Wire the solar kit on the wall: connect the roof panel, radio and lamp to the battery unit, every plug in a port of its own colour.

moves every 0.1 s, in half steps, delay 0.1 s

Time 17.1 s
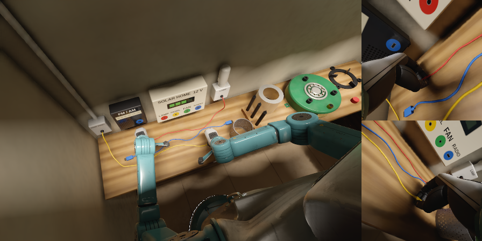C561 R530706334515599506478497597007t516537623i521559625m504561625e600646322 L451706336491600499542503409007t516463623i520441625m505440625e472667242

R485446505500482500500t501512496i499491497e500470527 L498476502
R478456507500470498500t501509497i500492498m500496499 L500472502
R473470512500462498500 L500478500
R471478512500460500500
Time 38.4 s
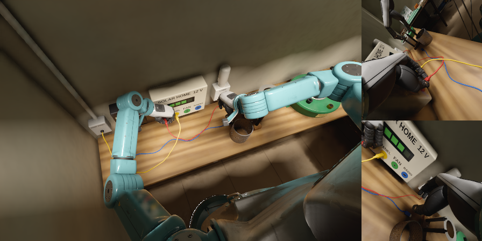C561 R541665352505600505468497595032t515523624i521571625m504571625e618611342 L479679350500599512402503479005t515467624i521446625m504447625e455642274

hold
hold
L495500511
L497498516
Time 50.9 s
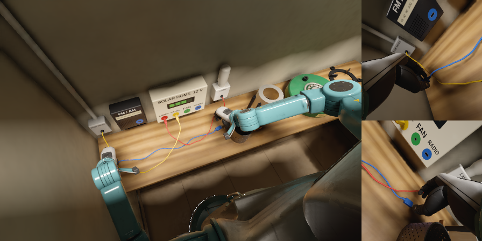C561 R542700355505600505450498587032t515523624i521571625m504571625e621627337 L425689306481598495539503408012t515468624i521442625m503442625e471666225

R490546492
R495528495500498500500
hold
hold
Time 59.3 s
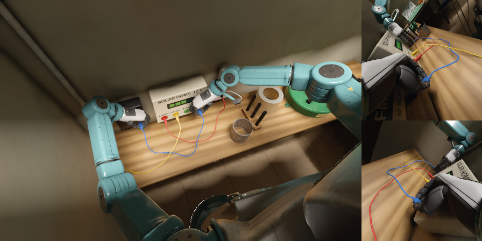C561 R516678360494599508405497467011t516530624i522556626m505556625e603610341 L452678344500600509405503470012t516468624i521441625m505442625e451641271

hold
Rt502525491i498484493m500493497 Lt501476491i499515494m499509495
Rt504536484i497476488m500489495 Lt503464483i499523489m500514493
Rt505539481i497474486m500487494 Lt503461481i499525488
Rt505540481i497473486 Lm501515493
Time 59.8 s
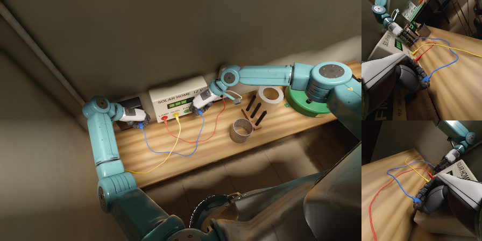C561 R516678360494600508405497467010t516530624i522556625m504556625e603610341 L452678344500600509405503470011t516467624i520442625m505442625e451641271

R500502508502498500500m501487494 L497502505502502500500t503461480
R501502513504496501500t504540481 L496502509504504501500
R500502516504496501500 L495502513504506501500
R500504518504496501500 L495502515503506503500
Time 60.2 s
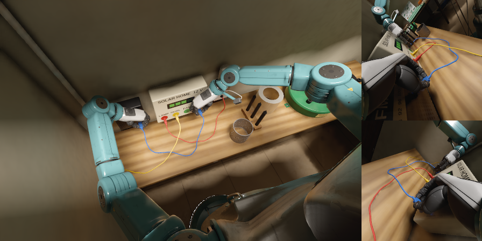C561 R516678361494599509406497465010t516531624i522556626m505556625e603611341 L452678345500599510404503472010t516467624i520441625m506442625e451640272

L495502513
R500502516
hold
Rt503539481i497472485m500486493
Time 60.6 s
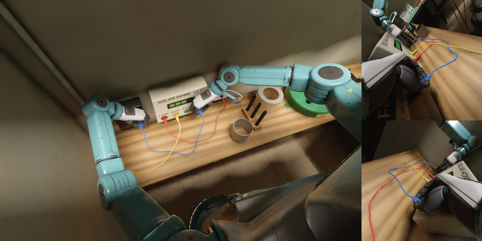C561 R516679361493599510407497464010t517531624i522557626m505556626e603611340 L451678346499599511404502474010t516467624i520441625m506442625e451639273

hold
hold
R505506515
R505502515
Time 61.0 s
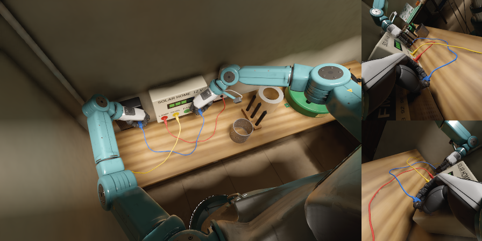C561 R516679361493599510407497464010t516531624i522557626m505556625e603611340 L451678346499599511403502474010t516467624i520441625m506442625e451639273

R503496515
Rt502538481 Lt502462481i499526487m499516491
R503506515
R503506515
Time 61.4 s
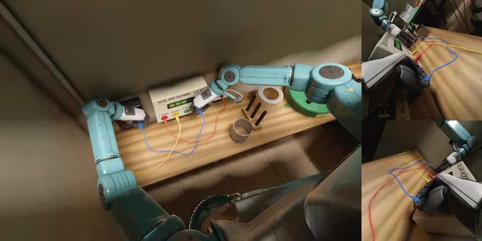C561 R517678361493599510407497464010t516531624i522557626m504557626e603611341 L451678346499599511403502474010t516467624i521441625m506442625e451639273

R500498516
hold
R502506517
R502506517e498496500
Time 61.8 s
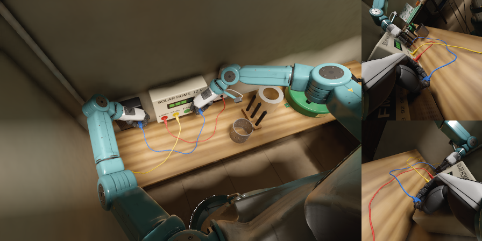C561 R517678361493599510407497464010t515532624i522557626m504557626e603611340 L451678346499599511403502474010t516467624i521441625m505442625e451639273

R500498516m500484492e498492502
R500498516e500494502
R502506517e500502500
Re500504498
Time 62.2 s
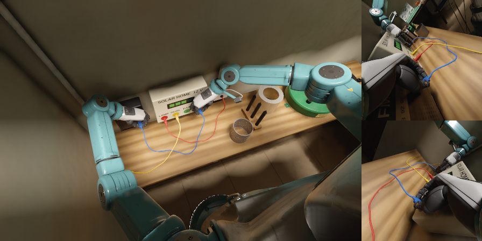C561 R517678361493599510407497463010t515531624i521557626m501556626e603610341 L451678346499599511403502474010t516467624i521441625m505442625e451639273

R502504517502502500500
R500502516
hold
Lt501462481m499515492
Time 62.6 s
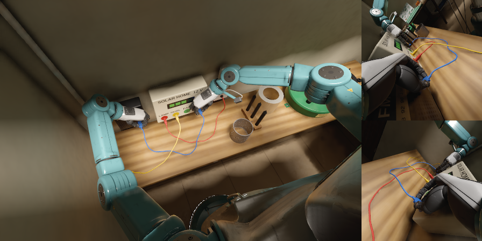C561 R516678361493599509407497463010t515531624i521557626m500556625e603611340 L451678346499599511403502474010t516467624i521442625m505442625e451639273

Rt501538481
hold
hold
R504506517 Lt501462481m503513494
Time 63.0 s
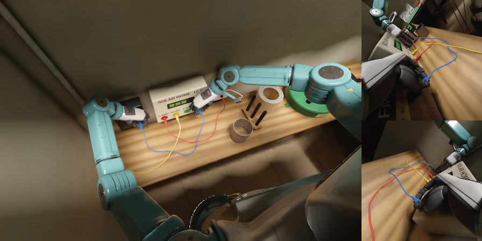C561 R517678361493599509407497463010t515531624i521557626m500556625e603611340 L451678346499599511403502474010t516467624i521441625m501443624e451639273

R507506516
R505502515
R502498517t501538482m505484492
R504502517 Lt500462481m502514493
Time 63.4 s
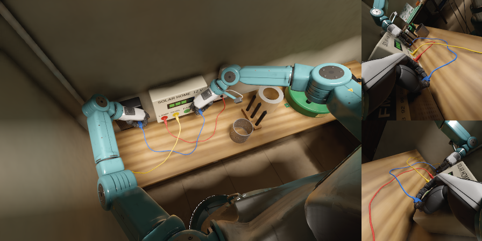C561 R517678361493599510407497463010t514531624i521557626m500556626e603611340 L451678346499599511403502474010t516467624i521441625m502442625e451639273

R504508517
R503504515
R499498514
R500502516
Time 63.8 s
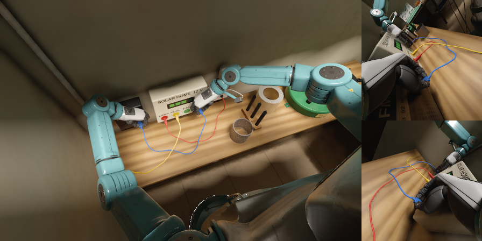C561 R517678362493599510407497464010t513531624i522556625m505558626e604611341 L451678346499599511404502474010t516467624i521441625m503442625e451639273

R502508517
R500504516
R498498516
R498502516
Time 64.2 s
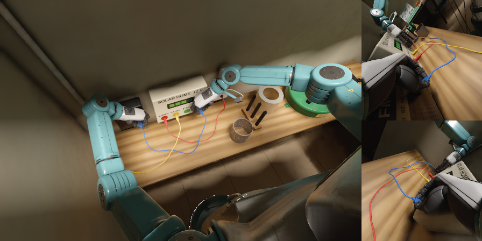C561 R517678362493599509407497464010t513531624i522555625m506558626e603611340 L451678346499599511404502474010t516467624i521441625m503442625e451639273

R500508516
hold
R499502514
hold
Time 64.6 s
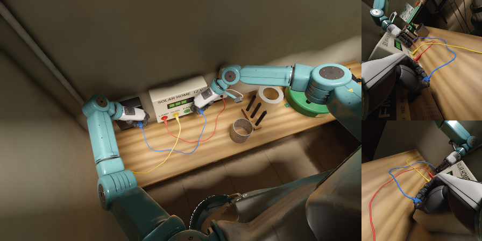C561 R517678362493599510407497464010t513531624i522555625m506558626e603611340 L451678346499599511404502474010t516467624i521441625m503442625e451639273

Lt499463481
hold
Rt504538481i497474486m499483490
hold
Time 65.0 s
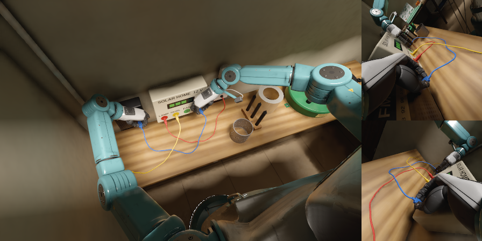C561 R517678362493599510407497464010t513531624i522555625m503557626e603611340 L451678346499599511404502474010t515467624i521441625m503442625e451639273

R499504514
R499502512
R500502508
R501502506
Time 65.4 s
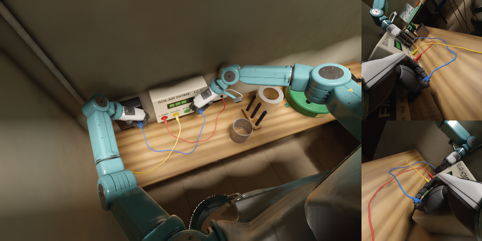C561 R517678362493599510407497464010t513530624i522555625m500556625e603611340 L451678346499599511404502474010t515467624i521442625m503442625e451639273

R499502504
hold
hold
R496500509 L499502512
R493500515 L499500514
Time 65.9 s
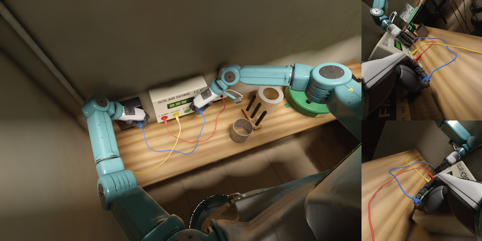C561 R517678362493599510407497464010t513530624i522555625m500556625e603611340 L451678346499599511404502474010t515467624i521442625m503442625e451639273

R497502516 L497502514
R500506516e496496501 L495504513
R501504515 L495502513
R499500514 L495500513
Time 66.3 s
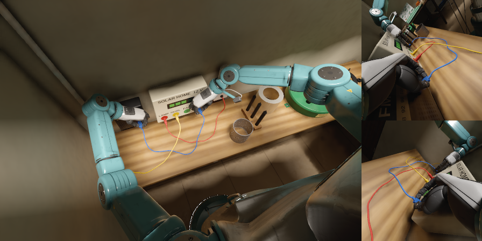C561 R516678362493599510407497464010t515530624i522555625m501555624e602610340 L451678346499599511403502474010t515467624i521441625m503442625e451639274

R499502514t501539481 L497500514
R497504512 L497502512t498463481m502515492
R500504500 L502502502
R500504490 L503502495
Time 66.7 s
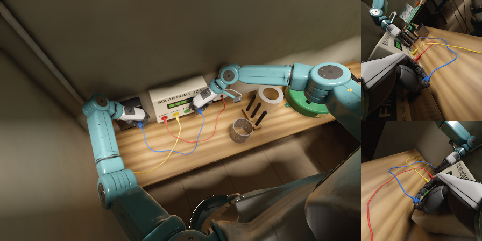C561 R516678362493599510407497464010t514530624i522555625m501555624e603610341 L451678346499599511403502474010t515467624i521442625m502443624e451639273

R501504488 L503502495
hold
L503502497
hold
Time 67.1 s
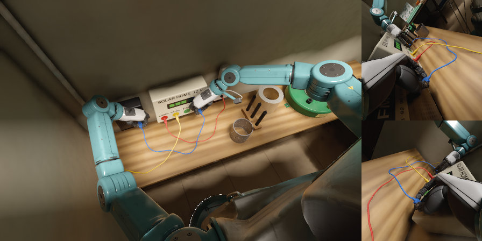C561 R516678361493599511406497465010t513530624i522555625m501555624e604609341 L452678345499599512404502473010t513467624i521442625m502443624e451640271

hold
R499502494t501522493i498486494m503491496 L500502498t499480493i499514495m502508497
R499502496t501500500i500500501m500499500 Lt501500500i500501500m500501500
R500502498500500500500t500499500i500501500m500501500 L500500500t500501500i500499500m500499500
R500498500t500499499i501502499m499501499 L500498500500500500500t500501500i501498500m500499500
R500488498t500499499i500502499m500502499 L500488498t500501499i500498499m500498499
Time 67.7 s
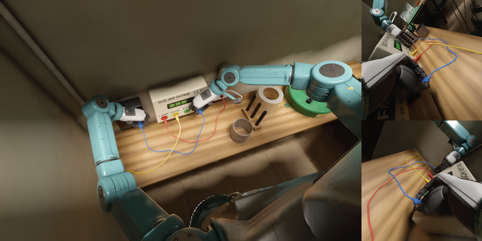C561 R516678361493599511406497465014t513527625i521556626m500556625e604609341 L452678345499599512404502474014t514470625i520441626m501442625e451640272

R501474494500502500500t500499500i500503500m500502500 L502474492500498500500t500502499i500498499m500497499
R505460485500510500500t501495500i500510500m500510501 L506460483500490500500t500506500i500492500m500491500
R510454476500520500500t502491500i500515500m500515501 L508454473500482500500t501511501i500487501m501486501
R513456470500528500500t502489500i500517500m502517501e523422507 L511456470500472500500t501512501i500486501m502485501
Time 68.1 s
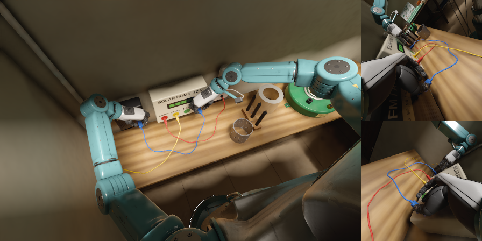C561 R517672359493599512405497470024t513523624i522563625m500563625e608602342 L452672343498599512405502469025t514474624i521434625m502435625e449641267

R514462466500532500500t501493500m503512500e510404500 L511462468500466500500t501508500
R514466466500536500500t501497500m503506500e498396491 L512466466500464498500
R514468466498536500500m502502500e487398483 L512468466500464498500e494512470
R514468466498536500500e490414479 L511468468500466500500
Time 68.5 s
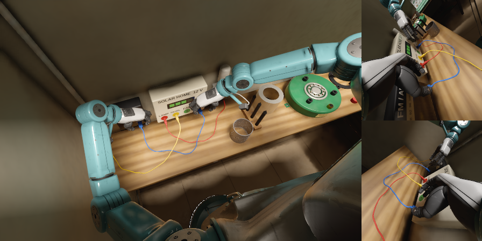C561 R520664353496599514400497493047t515515624i522577625m503577625e608581341 L455664336496599511415502447046t515484624i521423626m503422625e447646257

R514470466498536500500t500501500e508456490 L513470470500466500500
R514470466498536500500e522494501 L513470470500464498500
R512468472498536502500e522502503 L511468470500464498500
R510470476500532502500 L509472471500470500500m501500500
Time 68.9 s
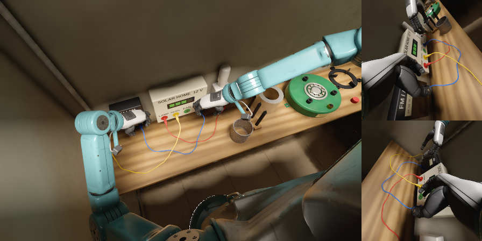C561 R523657345500599513402497518046t515516624i522577625m504578625e611575340 L457657329493599510432503427046t515484624i521423626m503422625e447648249

R507476479500526500500 L507478477498476500500
R505486489500516500500 L505488487498486500500
hold
R500500500
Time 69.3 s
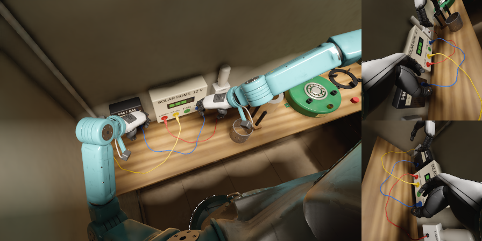C561 R524653342501599513406497533046t515516624i522577625m504578625e612575340 L458653325491599509444502417047t515484624i521423626m504422625e447649247

hold
hold
R497506505500490500500t500505500i499495500m500495500
R496512509500478500500
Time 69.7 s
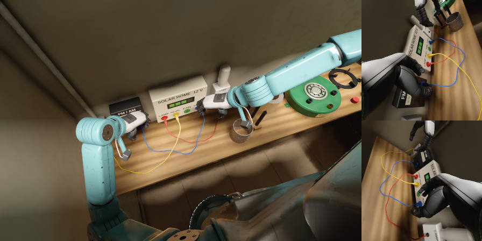C561 R524654342501599513405497531044t515517624i521576625m504576625e612575340 L458653325491599509443502418047t515484624i521423626m504422625e447649247

R497518514498470498500i500495500m500495500
R496520518498466498500t500504500i500497500m500497500
R494520519498466500500t500508499i500494499m500497499e492504500
R493520521500466500500t500501500i500499500m500499500e501522506
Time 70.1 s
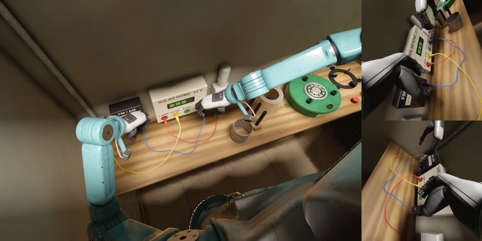C561 R523658345499599512400498508032t515523624i521570625m504571625e611575340 L458653325491599509443502418047t515484624i521423626m504422625e447649247

R493520521500464500500t500505499i500496499m500497499
R491520521500464500500t500498501i500502501m500500501
R491524521500464500500
R492530525500464500500
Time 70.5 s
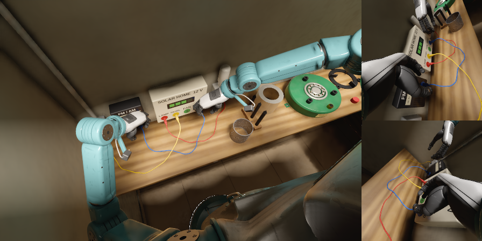C561 R521662350496599511402498483031t515524624i521570626m504570625e612587342 L458653325491599509443502418047t515484624i521423626m504422625e447649247

R487542540500470500500t500499500
R482556553500480500500
R484558544500490500500
R491550529
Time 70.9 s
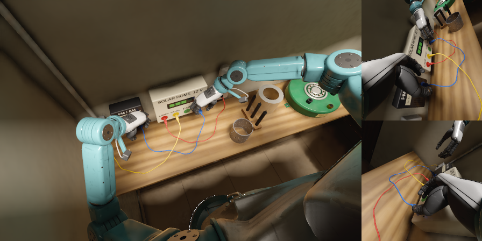C561 R518673359495599509405498468032t515523624i521571626m504570626e607605342 L458653325491599509443502418047t515484624i521423626m504422625e447649247

R496538518e483526494
R496532509e489516495
R497520503
hold
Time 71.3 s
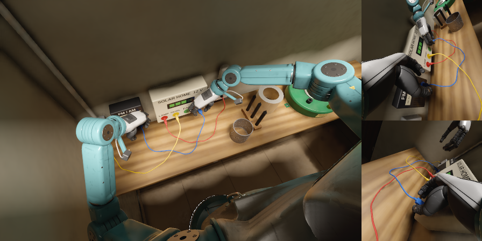C561 R517680361495599510405498468032t515523624i521571626m504570626e604609341 L458653325492599509443502418047t515484624i521423626m504422625e447649247

hold
hold
hold
R499500504t500503500i500496500m500496500
R499500506t500505500i500494500m500494500
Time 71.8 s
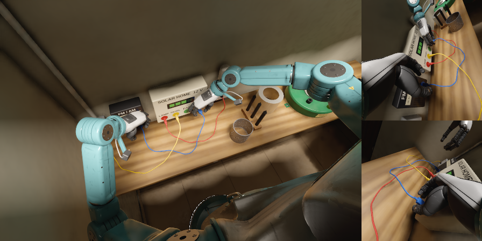C561 R517679361495599510405498468032t515523624i521571626m504570626e604609341 L458653325491599509443502418047t515484624i521423626m504422625e447649247

Rt500505500i500493500m500494500
Rt500505500i500493500m500494500
Rt500504500i500493500m500494500
Rt500504500i500493500m500494500
